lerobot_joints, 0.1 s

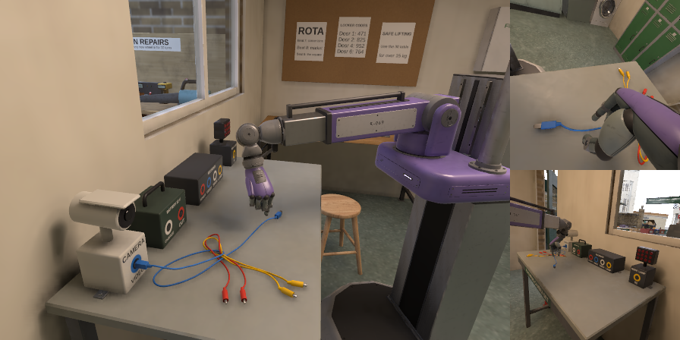R joints -2 84 107 20 -94 -101, 589 64 69, -3 -29 -96, -25 93 -27, 13, tips 15 25 122, 15 70 123, 6 36 87, -9 31 78, -18 32 71. Torso joints 674. Base. Camera 733 864 514, -13 -92 -37, -99 13 3
{"j1.pos": -2.2, "j2.pos": 83.9, "j3.pos": 106.9, "j4.pos": 19.6, "j5.pos": -93.7, "j6.pos": -100.8, "grip.pos": 14, "thumb_x.pos": 14.8, "thumb_y.pos": 25.2, "thumb_z.pos": 121.7, "index_x.pos": 15.3, "index_y.pos": 69.5, "index_z.pos": 122.9, "middle_x.pos": 6.4, "middle_y.pos": 36.3, "middle_z.pos": 87.0, "ring_x.pos": -8.6, "ring_y.pos": 31.2, "ring_z.pos": 78.4, "little_x.pos": -18.2, "little_y.pos": 32.0, "little_z.pos": 70.5, "t1.pos": 674.0, "forward.pos": 0.0, "left.pos": 0.0, "turn_left.pos": 0.0}

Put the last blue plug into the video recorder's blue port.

{"j1.pos": -1.7, "j2.pos": 83.1, "j3.pos": 123.7, "j4.pos": 18.1, "j5.pos": -103.9, "j6.pos": -115.7, "grip.pos": 14, "thumb_x.pos": 15.1, "thumb_y.pos": 24.9, "thumb_z.pos": 122.0, "index_x.pos": 15.1, "index_y.pos": 70.2, "index_z.pos": 123.4, "middle_x.pos": 6.5, "middle_y.pos": 35.8, "middle_z.pos": 87.1, "ring_x.pos": -8.7, "ring_y.pos": 30.4, "ring_z.pos": 78.0, "little_x.pos": -18.0, "little_y.pos": 32.4, "little_z.pos": 71.3, "t1.pos": 674.0, "forward.pos": 0.0, "left.pos": 0.0, "turn_left.pos": 0.0}
